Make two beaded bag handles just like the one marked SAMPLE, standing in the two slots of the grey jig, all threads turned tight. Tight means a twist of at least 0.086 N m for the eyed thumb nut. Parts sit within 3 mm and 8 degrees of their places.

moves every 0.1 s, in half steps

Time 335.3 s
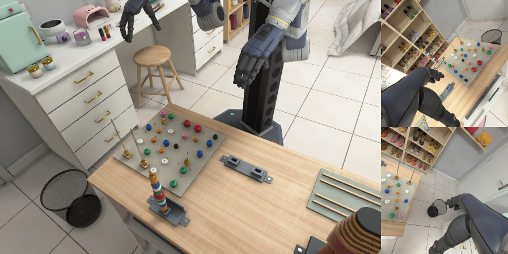C545 R448588452500600500418500442096t515488623i521606624m504606625r487607622l472604602e508596494 L533603401500600500582500558096t515512623i521394624m504394625r487393622l472396602e580614450

R502498504 L501498502
B500504505
R501500502 B499514517
B497526534
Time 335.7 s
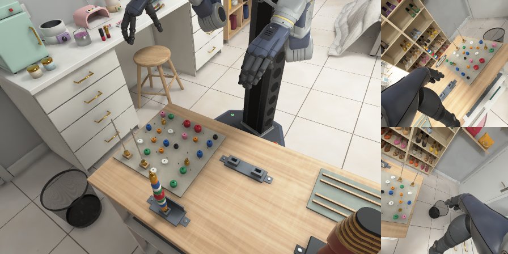C545 R451588447501600500420500439096t515488623i521606624m504606625r487607622l472604602e510596491 L538603398501600500579500561096t515512623i521394624m504394625r487393622l472396602e584614449

B495537548
B493545558
B492550564
B492550565
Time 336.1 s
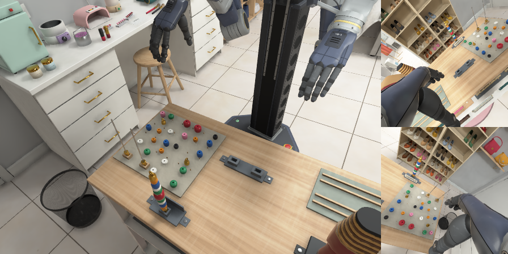C545 R482588413500600500433500426096t515488623i521606624m504606625r487607622l472604602e529596471 L576603382500600500567500574096t515512623i521394624m504394625r487393622l472396602e608614442

R499498507 L499498507 B493546560
B494539551
B496529538
B498517522
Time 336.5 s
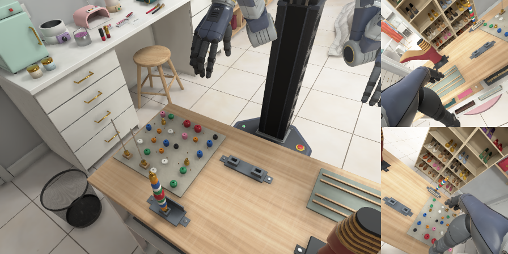C545 R509588393499600500444500417096t515488623i521606624m504606625r487607622l472604602e548596455 L606604375500600500556500583096t515512623i521394624m504394625r487393622l472396602e631614439

hold
hold
hold
hold
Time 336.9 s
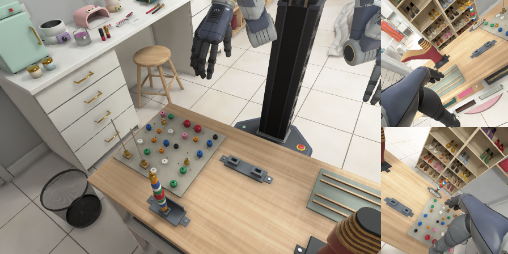C545 R507588393500600500444500417096t515488623i521606624m504606625r487607622l472604602e550596454 L605603376500600500556500583096t515512623i521394624m504394625r487393622l472396602e633614439

hold
hold
hold
hold
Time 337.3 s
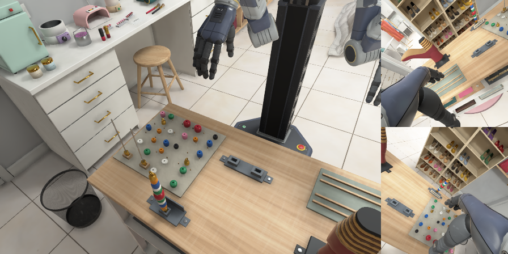C545 R509588393500600500445500417096t515488623i521606624m504606625r487607622l472604602e550596454 L606603375500600500555500583096t515512623i521394624m504394625r487393622l472396602e633614439

hold
hold
R501502502 L501502502
R501512502e500512500 L501512502e502514499
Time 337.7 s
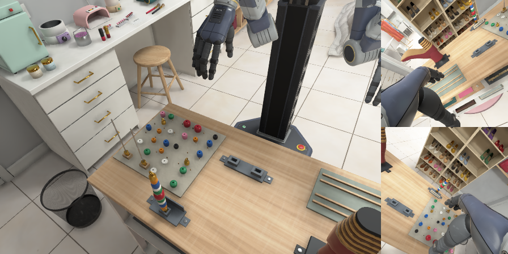C545 R508589393500600500444500417096t515488623i521606624m504606625r487607622l472604602e550597454 L606604375500600500555500583096t515512623i521394624m504394625r487393622l472396602e632614439

R501528502e499530498 L499528503e503530497
R499542503e500542500 L499542503e496542502
R499550503e500546506 L500550504e481546512
R500548504e499546507 L500548504e483544511
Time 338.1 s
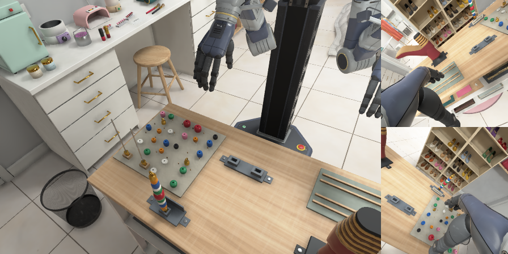C545 R508599393500600500445500417096t515488623i521606624m504606625r487607622l472604602e550605455 L606614375500600500555500583096t515512623i521394624m504394625r487393622l472396602e630622440

R500540504e498542501 L499540503e496540502
R499538503e499538498 L501538502e502540499
R501536502e500536496 L501536502e509538496
R501524502e500532489 L501524502e527534482
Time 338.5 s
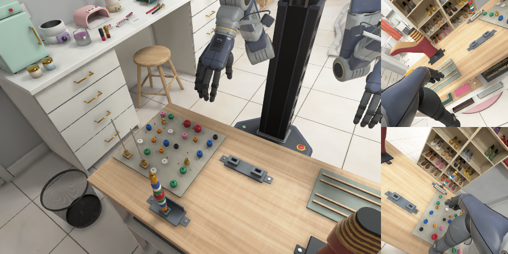C545 R508607393500600500444500417096t515488623i521606624m504606625r487607622l472604602e550614455 L606623375500600500555500583096t515512623i521394624m504394625r487393622l472396602e630631440

Re501516491 Le524518484
R499500503
hold
hold
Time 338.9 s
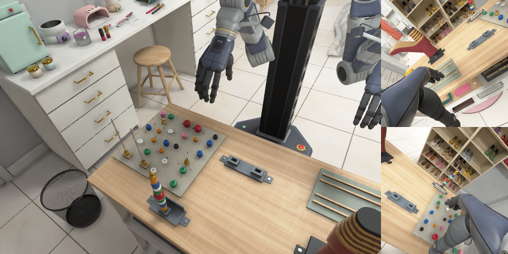C545 R508608393500600500444500417096t515488623i521606624m504606625r487607622l472604602e550616454 L606623375500600500555500583096t515512623i521394624m504394625r487393622l472396602e633633438

L499502503
hold
Li499500500m500508500r500502501
Li497500500m500530494r500525500l501510505
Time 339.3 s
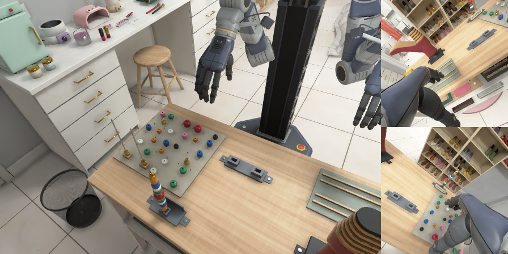C545 R508608393500600500444500417096t515488623i521606624m504606625r487607622l472604602e550616454 L606623375500600500555500583096t515512623i520394624m504399625r487395622l472396602e632634439

Li495500500m501553474r501555484l504540505
Li495500500m502550454r502559458l507562483
Lm502529458r502537446l506551456
Lm501509476r501512463l503523457
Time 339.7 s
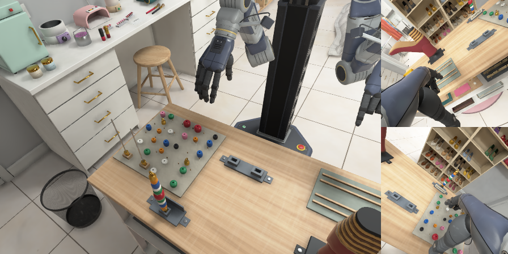C545 R508608393500600500444500417096t515488623i521606624m504606625r487607622l472604602e550616454 L606623375500600500555500583072t515512623i515395624m506456579r489460574l479462575e632634439

Ll500502475
Lm500500498r500499497l500499494
Lr501499499l501500498
Ll501500498
Lr500500499
hold
Ri499500500m500495500r500499500
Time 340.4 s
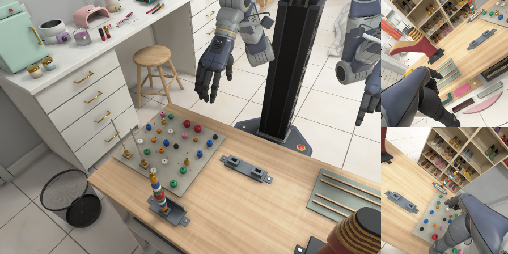C545 R508608393500600500444500417096t515488623i521606624m504606625r487607622l472604602e550616454 L606623375500600500555500583072t515512623i515395624m506456575r490460566l479461560e632634439

Ri497500500m500471496r500482501l500495503
Ri496500500m501447477r501452490l503467506
Ri495500500m502448460r502438461l507440489
Rm502470456r502457450l507444460
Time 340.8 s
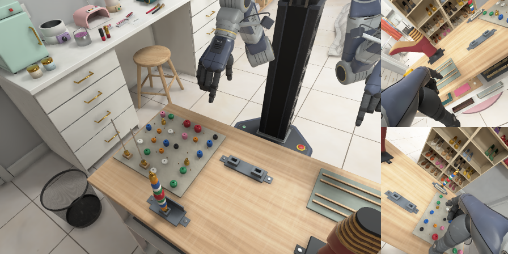C545 R508608393500600500444500417076t515488623i517605624m505553603r488556609l476567607e550616454 L606623375500600500555500583072t515512623i515395624m506456575r490460566l479461560e632634439

Rl502472455
Rm500499489r501498481
Rm500499497l501500492
Rr500500495l501500496
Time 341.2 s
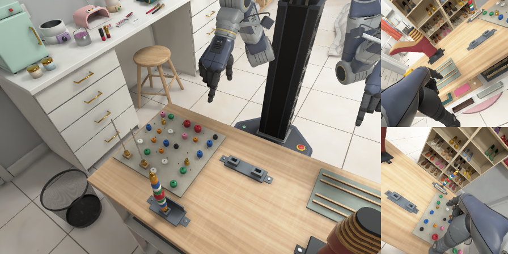C545 R508608393500600500444500417072t515488623i515605624m506544575r490540568l478539563e550616454 L606623375500600500555500583072t515512623i515395624m506456575r490460566l479461560e632634439

Rr500500498l501500498
Rl500501497
Rl500500499
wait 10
R480500515499500498500t500503501i500492502 L496498500500496506500t500497501i500508502
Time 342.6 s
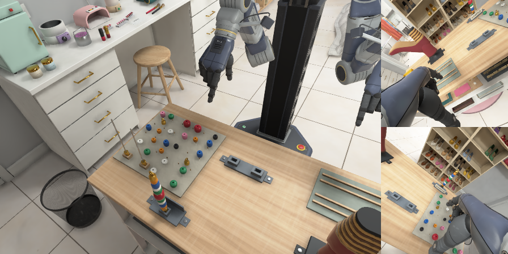C545 R508608393500600500445500417071t515488623i515605624m506543575r490540566l479539560e550616454 L606623375499600500555500583072t515512623i515395624m506456575r490460566l479461560e632634439

R457500526497498497500t500511502i500483502 L490496497502492514500t500489502i500517502
R433502536496496495500t500511501i500484501 L483496496503488523500t500489501i500516501
R419504544495496493500t500512500i500489500 L480496493503484529500t500488500i500511500e457508515
R412504549494496491500t500510500i500490500 L478498494504484531500t500490500i500510500e449506518
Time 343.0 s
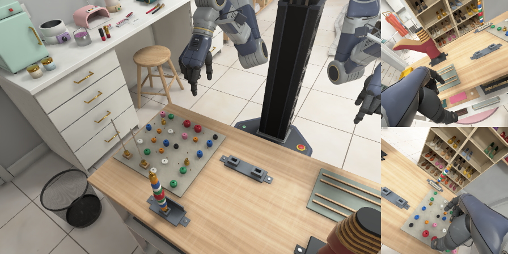C545 R492609401504600497447500415048t515502624i515586626m506543575r490540566l479539560e543617452 L601623373480598502546508589048t515498624i515414626m506456575r490460566l479461560e626635441

R409502548494496491500t500511500i500488500 L478498494504484531500t500489500i500512500e454504521
R409502548494498491500t500512500i500489500 L480498493504484531500t500488500i500511500e458500524
R410504550497498493500t500510500i500488500 L480500493504484531500t500490500i500505500
R410504550495496493500t500510500i500494500 L480500493503484529500t500490500i500504500
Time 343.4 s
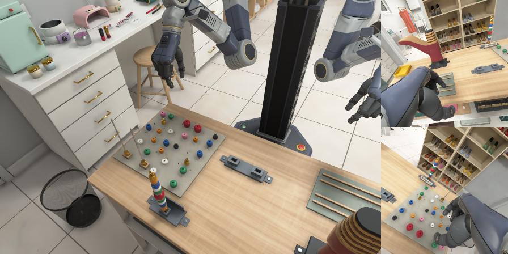C545 R472610411511599494449501414027t515515625i515572626m506543574r490540566l479539560e531614447 L596622371458591501532514594030t515485625i515425626m506456575r490460566l479461560e616635446

R410504550494496491500t500509500i500495500e430476481 L479500491503482529500t500500499i500505499l500499499
R411502547494496491500t500506500e427470484 L477498492504482531500t500490498i501516497m500500498r500500498l500499498e463494530
R411502547495496493500t500505499i501490498m500500499r500501499l500500499e422472493 L478498494504484531500t500496500i500501500m500500499r500500501l500500499
R412504549495498493500t500502500i500499500m500501500r500501500e420472500 L478500494504484531500t501490499i501506499m500500499r500500499
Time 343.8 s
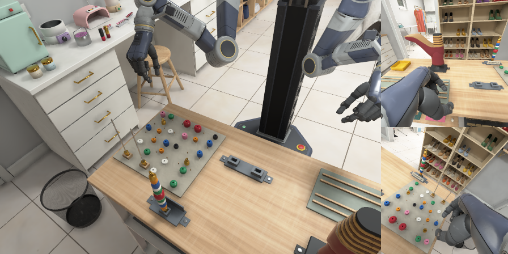C545 R452611420518598491452500412016t515523624i516565625m506543574r490540566l478539559e514608444 L590622369438578496516517597018t515478624i516433625m506456573r490460565l479461559e607634453

R417504545495498493500t500506499i500495499 L480502493504482531500t500501501i499493501m500500501r500500501l500500501
R436502535496498495500t501513497i501490497m500500497r500500497l501501498 L480502493504484531500
R458500524t500501500i500502500m500499500r500499500l500500501 L480500493504484531500
R481498512500500500500m500500501r500500501l500500501 L480500493504484531500
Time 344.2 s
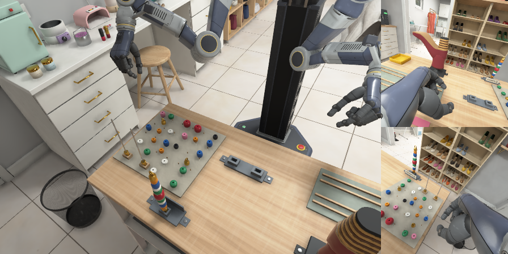C545 R439611427521597489453500412008t516530623i516563624m506543573r490540565l479539559e500603445 L584622367422561489499516599021t515478624i515428625m506456574r490460566l478461560e597630459

L480502493504484531500
Ri499503501 L478502494504482531500
L478502494504482531500
L478502494504484531500
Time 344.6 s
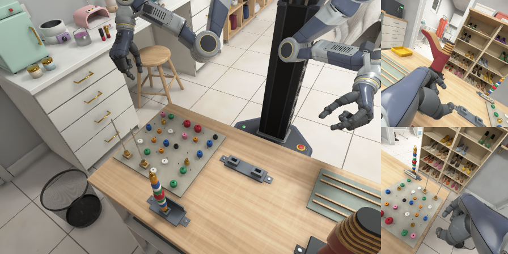C545 R439611427521597489453500412015t515526624i515568626m506544574r490540566l478539560e500603446 L578621365411542480483511598021t515479625i515428625m506456574r490460566l478461560e587624466

L477502492504484531500e480474532
L477502492506484530500e483476533
L479502496505484528500
L483500496503488523500
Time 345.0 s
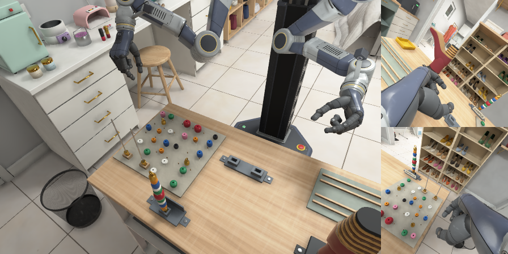C545 R439611427521597489453500412015t515526624i515568626m506544574r490540566l478539560e500603446 L573621362407522470470502595021t515479625i515428625m506456574r490460566l478461560e581618472

L488500498502492516500
L496500500
hold
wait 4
R503498503 L504498500
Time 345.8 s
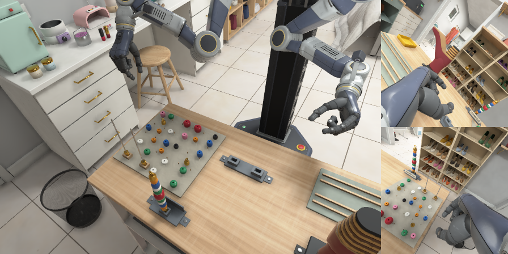C545 R439611427521597489453500412015t515526624i515568626m506544574r490540566l478539560e500603446 L572621362407518468468500595021t515479625i515428625m506456574r490460566l478461560e579616474

hold
R503498501
hold
hold
R496508484497504499500
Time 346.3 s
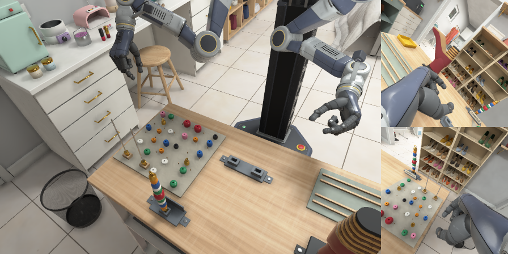C545 R439611427521597488452500412015t515526624i515568626m506544574r490540566l478539560e500603446 L572621362407518468468500595021t515479625i515428625m506456574r490460566l478461560e579616473

R486520465497508497500
R476534447497514497500 L501500502
R468542433496518495500
R466546427496520495500
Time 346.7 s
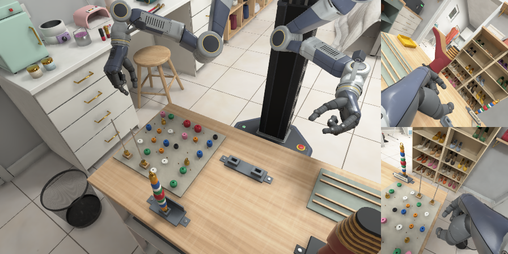C545 R433620413524596484443500418015t515526624i515568626m506544574r490540566l478539560e502603445 L572621362407518468468500595021t515479625i515428625m506456574r490460566l478461560e579616474

R465546426494520496500e509492490
R465546426494520496500e504488490
R465546426494522496500
R465546426494522496500
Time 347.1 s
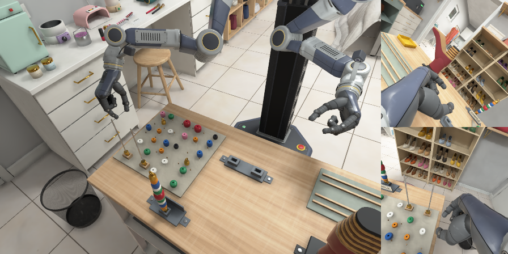C545 R425630396525594476431500427015t515526624i515568626m506544574r490540566l478539560e502601443 L572621362407518468468500595021t515479625i515428625m506456574r490460566l478461560e579616474

R471548428494520496500
R484556435495516498500
R500562446498512501500
R511552463
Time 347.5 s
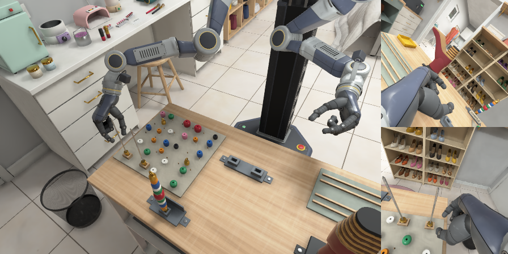C545 R423643382525593472424501434015t515526624i515568626m506544574r490540566l478539560e500600443 L572621362407518468468500595021t515479625i515428625m506456574r490460566l478461560e579616474

R514536477
R511518489
R506504498498500501500
hold
